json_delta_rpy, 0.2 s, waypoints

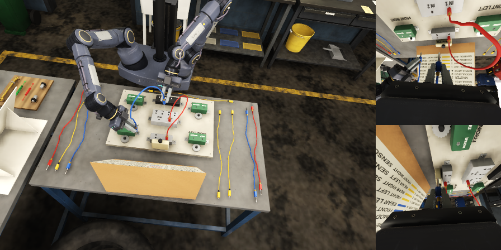R 593 36 158, -7 66 -75, -99 -10 0, 14. L 450 150 250, 65 -7 -76, 10 99 0, 14. Base. Camera 1171 311 1108, -57 -2 -82, -19 98 10

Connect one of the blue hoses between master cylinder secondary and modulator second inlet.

{"right": {"position": {"x": -11.7, "y": 18.2, "z": -7.5}, "rotation": {"roll": 1.4, "pitch": 0.1, "yaw": -0.5}, "grip": 0.00}, "left": {"position": {"x": -13.3, "y": -10.2, "z": -20.8}, "rotation": {"roll": -0.3, "pitch": -1.6, "yaw": 1.0}, "grip": 0.00}, "base": {"forward": 0.0, "left": -0.1, "turn_left": 0.0}}
